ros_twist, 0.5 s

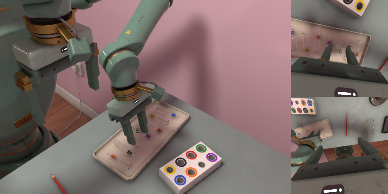R 460 -24 266, 0 0 -100, 0 -100 0, 110. L 478 144 46, 26 -1 -97, -1 -100 1, 42. Camera 788 -223 561, -48 61 -63, 78 62 1

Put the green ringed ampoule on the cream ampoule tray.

right_twist: {linear: {x: 0.000, y: 0.000, z: 0.000}, angular: {x: 0.00, y: 0.00, z: 0.00}}
right_gripper: {position: 0.110}
left_twist: {linear: {x: -0.001, y: 0.001, z: 0.071}, angular: {x: 0.00, y: 0.00, z: 0.00}}
left_gripper: {position: 0.042}
